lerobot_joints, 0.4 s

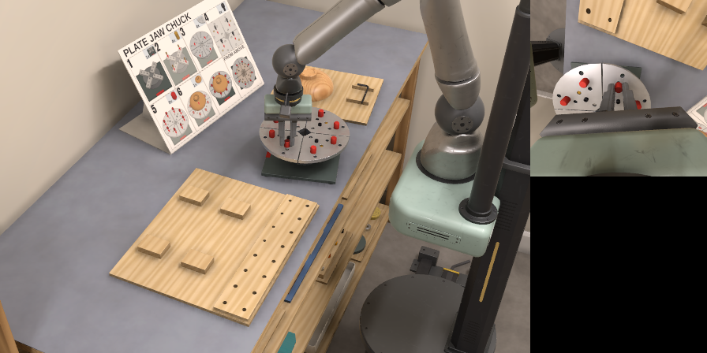R joints -20 13 7 119 -2 48 95, 409 190 115, 0 0 -100, 91 41 0, 13. Torso joints 479. Base. Camera -141 1509 1205, 32 -69 -65, -91 -42 0
{"j1.pos": -20.5, "j2.pos": 13.1, "j3.pos": 7.4, "j4.pos": 118.9, "j5.pos": -2.1, "j6.pos": 48.2, "j7.pos": 94.9, "grip.pos": 12, "t1.pos": 479.0, "forward.pos": 0.0, "left.pos": 0.0, "turn_left.pos": 0.0}

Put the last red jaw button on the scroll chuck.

{"j1.pos": -20.6, "j2.pos": 14.1, "j3.pos": 7.3, "j4.pos": 119.7, "j5.pos": -2.3, "j6.pos": 46.5, "j7.pos": 95.1, "grip.pos": 0, "t1.pos": 479.1, "forward.pos": 0.0, "left.pos": 0.1, "turn_left.pos": 0.0}
